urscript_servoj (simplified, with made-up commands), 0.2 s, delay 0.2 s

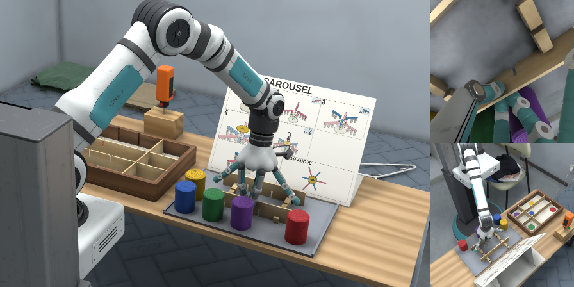R joints 28 42 91 -6 58 158, 527 -277 382, -21 1 -98, -98 5 21, 4, tips 0 -10 148, 111 -36 131, 6 8 150, -7 7 150, -113 -37 129. Torso joints 600. Camera -841 -644 1257, 84 29 -46, 35 -93 6
servoj([0.4959, 0.7305, 1.5854, -0.1013, 1.0149, 2.7594])
rq_move(249)
set_thumb([0.000, -0.010, 0.148])
set_index([0.111, -0.036, 0.131])
set_middle([0.006, 0.008, 0.150])
set_ring([-0.007, 0.007, 0.150])
set_little([-0.113, -0.037, 0.129])
set_torso([0.600])

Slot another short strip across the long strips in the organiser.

servoj([0.4963, 0.7141, 1.5883, -0.0999, 1.0282, 2.7571])
rq_move(255)
set_thumb([0.000, 0.000, 0.143])
set_index([0.102, -0.033, 0.138])
set_middle([0.001, 0.002, 0.143])
set_ring([-0.001, 0.000, 0.143])
set_little([-0.105, -0.034, 0.136])
